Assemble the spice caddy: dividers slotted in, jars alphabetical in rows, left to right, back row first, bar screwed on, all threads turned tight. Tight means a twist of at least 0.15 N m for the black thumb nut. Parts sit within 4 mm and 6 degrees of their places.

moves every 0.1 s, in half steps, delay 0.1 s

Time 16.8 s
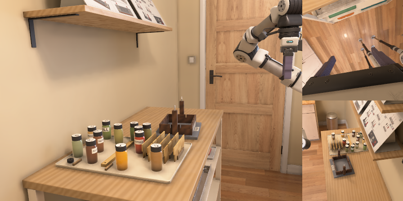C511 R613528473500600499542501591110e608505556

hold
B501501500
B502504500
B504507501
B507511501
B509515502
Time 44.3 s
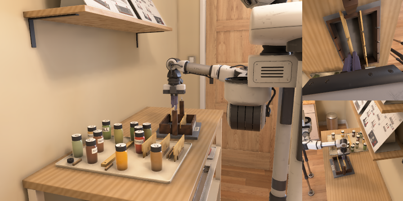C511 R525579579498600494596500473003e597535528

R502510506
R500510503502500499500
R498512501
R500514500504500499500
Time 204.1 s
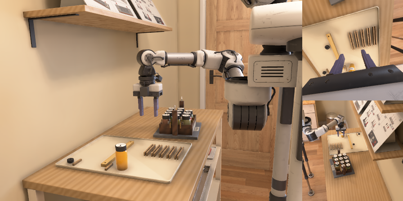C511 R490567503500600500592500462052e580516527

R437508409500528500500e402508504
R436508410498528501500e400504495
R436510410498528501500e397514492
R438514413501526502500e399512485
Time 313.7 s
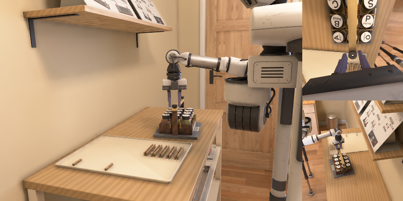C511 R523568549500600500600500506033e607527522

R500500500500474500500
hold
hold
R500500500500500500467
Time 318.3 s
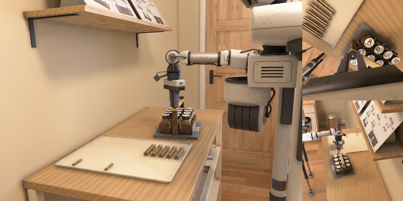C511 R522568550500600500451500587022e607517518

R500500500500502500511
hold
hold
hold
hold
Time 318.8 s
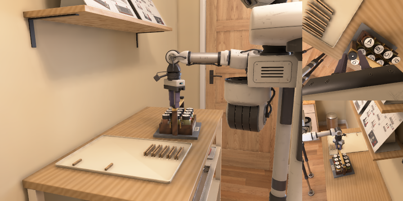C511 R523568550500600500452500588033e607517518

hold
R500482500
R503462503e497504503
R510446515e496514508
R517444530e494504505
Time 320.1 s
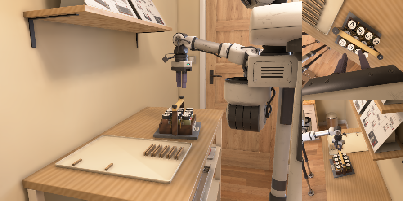C511 R534548570500600500452500588033e604515519

hold
hold
hold
hold
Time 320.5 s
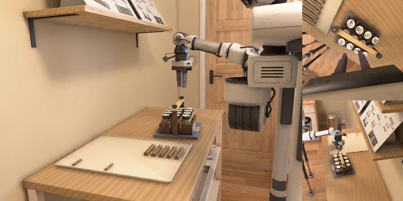C511 R534548571500600500452500588033e604515519

hold
hold
hold
hold
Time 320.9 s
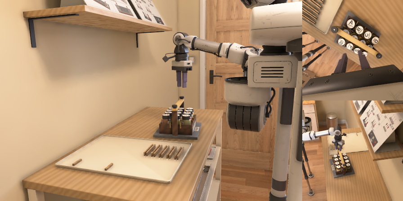C511 R534548571500600500452500588033e604515519

done
